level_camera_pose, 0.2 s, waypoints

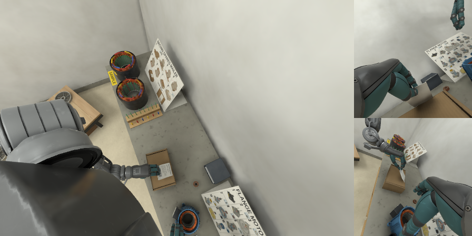R -14 788 -260, 2 100 8, 9 -8 99, 96, tips 15 -12 123, 21 106 124, 4 106 126, -13 107 122. L -108 878 18, 69 73 3, -71 68 -15, 0, tips 15 -41 123, 21 -52 125, 4 -53 125, -12 -50 121. Base. Head 55 69. Camera 1028, 0 93 36, 100 0 0
R496697185502600508509492599096t500500500i500500500m500500500r500500500 L473720254569573503429568485000t500500500i500500500m500500500r500500500 B500500500 E500500

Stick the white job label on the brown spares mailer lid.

L466729252569573502428568485000t501493498i500506498m500504498r499501500 B500500499
